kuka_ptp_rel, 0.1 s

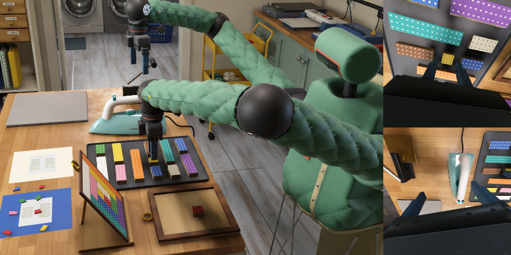R joints 8 107 17 113 -64 105 -152, 528 -568 1135, 0 0 -100, 0 100 0, 110. L joints 121 1 -106 98 119 -72 73, 602 -267 948, 0 -1 -100, 25 97 -1, 41. Torso joints 477. Camera 1068 863 1669, -42 -78 -46, -89 46 3

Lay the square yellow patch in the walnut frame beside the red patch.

L: PTP_REL {A1 -0.19, A2 -0.03, A3 -0.14, A4 0.09, A5 -0.21, A6 0.19, A7 0.10}
